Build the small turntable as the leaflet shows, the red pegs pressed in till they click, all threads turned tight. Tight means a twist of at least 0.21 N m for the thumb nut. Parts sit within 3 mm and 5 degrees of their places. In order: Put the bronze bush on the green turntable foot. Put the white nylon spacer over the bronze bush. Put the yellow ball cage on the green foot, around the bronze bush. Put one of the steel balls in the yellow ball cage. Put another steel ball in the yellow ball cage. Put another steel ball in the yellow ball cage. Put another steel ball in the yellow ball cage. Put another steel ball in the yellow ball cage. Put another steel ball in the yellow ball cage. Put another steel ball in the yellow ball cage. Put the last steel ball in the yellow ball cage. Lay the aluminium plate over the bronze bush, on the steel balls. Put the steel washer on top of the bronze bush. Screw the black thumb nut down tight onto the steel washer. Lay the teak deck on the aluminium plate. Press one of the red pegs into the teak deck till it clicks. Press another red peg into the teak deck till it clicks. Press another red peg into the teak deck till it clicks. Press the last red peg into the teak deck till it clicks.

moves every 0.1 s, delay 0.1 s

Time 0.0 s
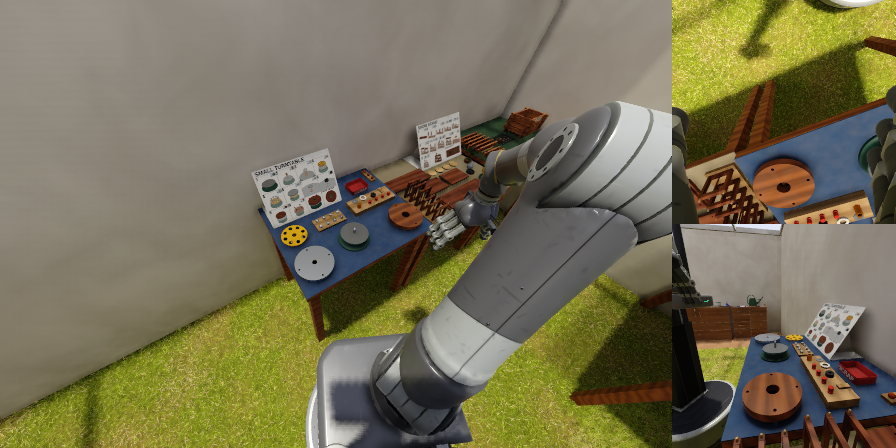C549 R607651366500600500400500491152t500408676i530590678m500590678r470590678e565531292

hold
B501500496
B503500486
B505500472
R501500500 B507500458
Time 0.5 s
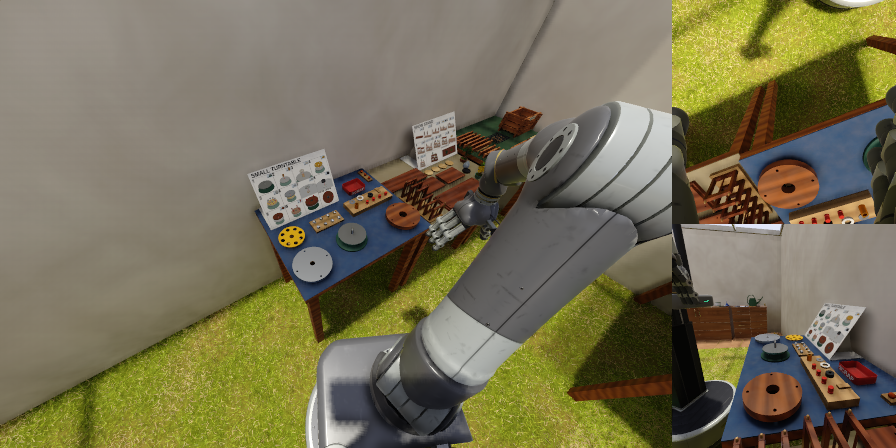C549 R607651366500600500400500491152t500408676i530590678m500590678r470590678e565531292

R502500499 B510500447
B512499438
B513499431
B513499428
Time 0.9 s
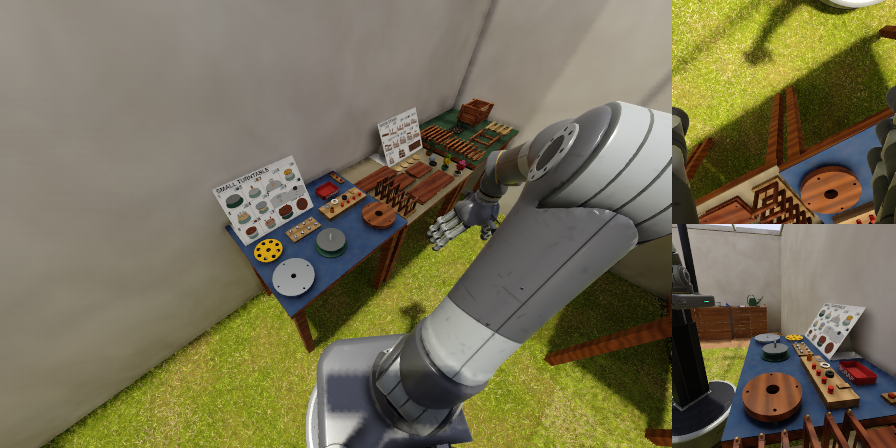C549 R607651366500600500400500491152t500408676i530590678m500590678r470590678e564531292

B513499428
B513499430
B513499435
B511499442
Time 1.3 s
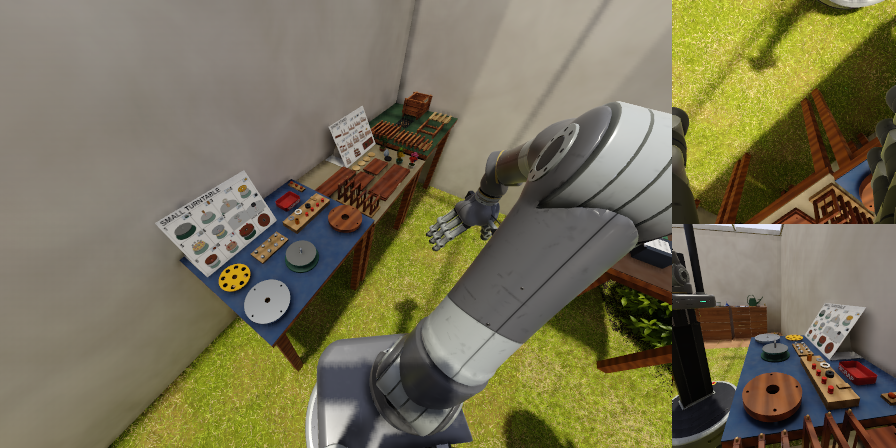C549 R607651366500600500400500491152t500408676i530590678m500590678r470590678e564531292

B509499452
B507500464
R499500500 B504500478
B502500491
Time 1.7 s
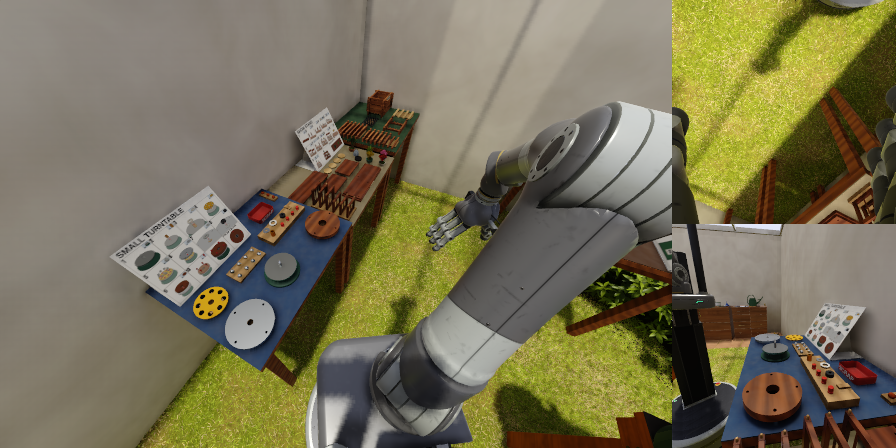C549 R607651366500600500400500491152t500408676i530590678m500590678r470590678e565531292

R498500500 B506500507
B515500523
R498500503 B525501539
B534501553
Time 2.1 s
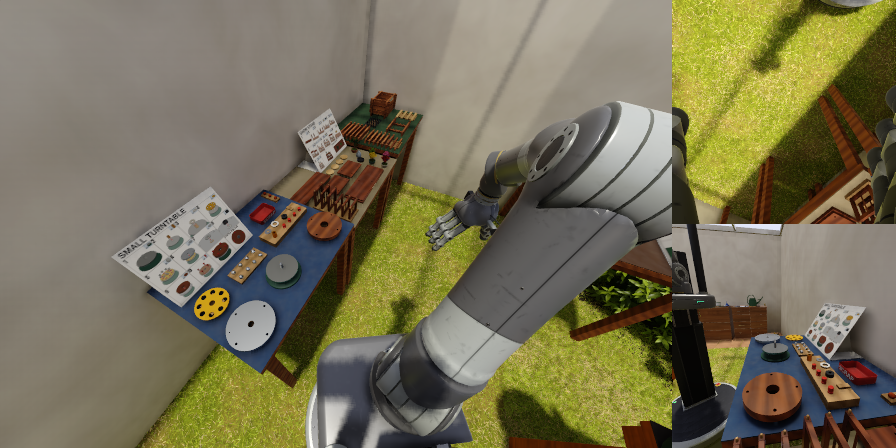C549 R606651366500600501400500491152t500408676i530590678m500590678r470590678e566531291

B540502561
B544503568
R499500501 B546503569
B544503565
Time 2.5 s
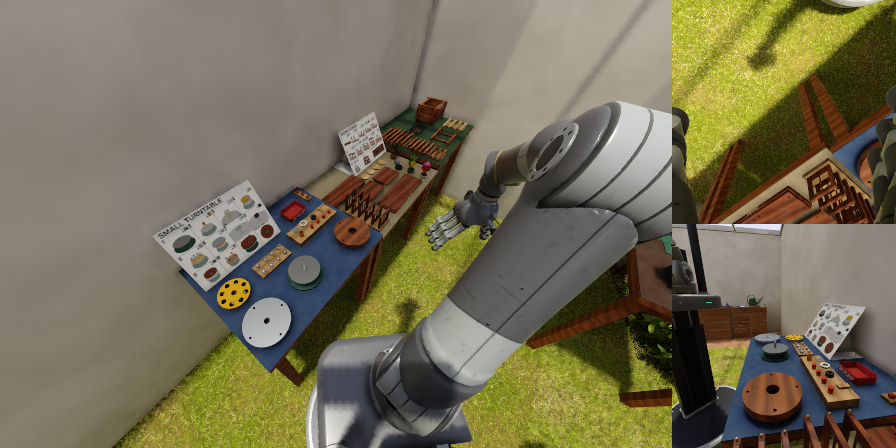C549 R606651366500600500400500491152t500408676i530590678m500590678r470590678e566531289

B540502559
B533502549
B525501537
B515501521
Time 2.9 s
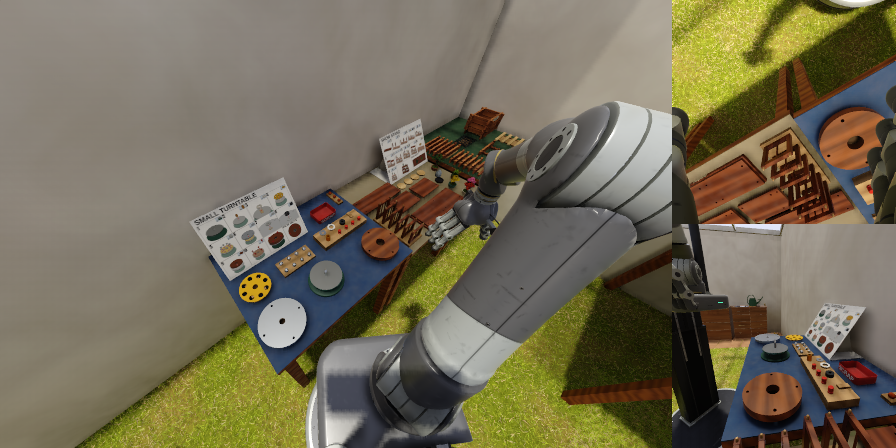C549 R606651366500600500400500491152t500408676i530590678m500590678r470590678e566531290

R502500497
hold
hold
hold
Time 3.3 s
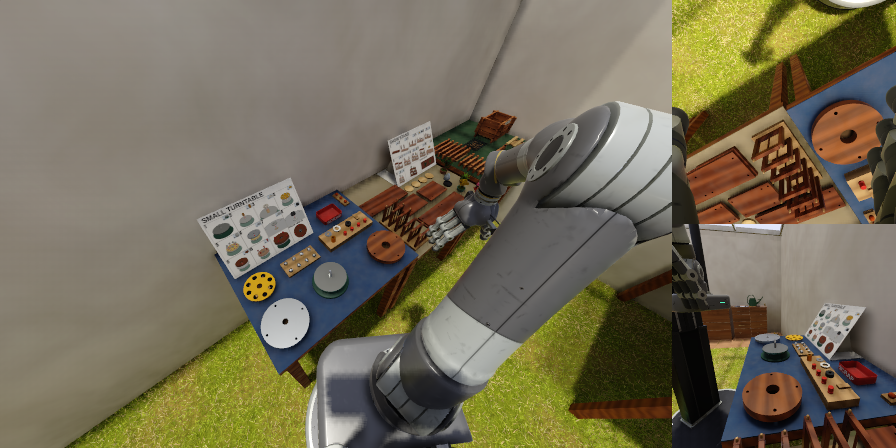C549 R607651366500600500400500492152t500408676i530590678m500590678r470590678e565531292

hold
hold
hold
Ri500504498r500504498
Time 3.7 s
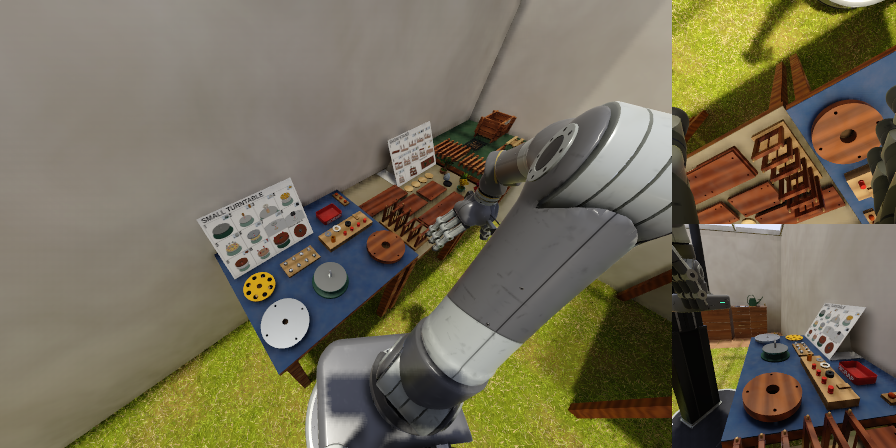C549 R607651366500600500400500491152t500408676i530590678m500590678r470590678e565531292

Ri500515493r500515493
Ri500524487r500524487
Ri500528483r500528483
Ri500521485r500521485
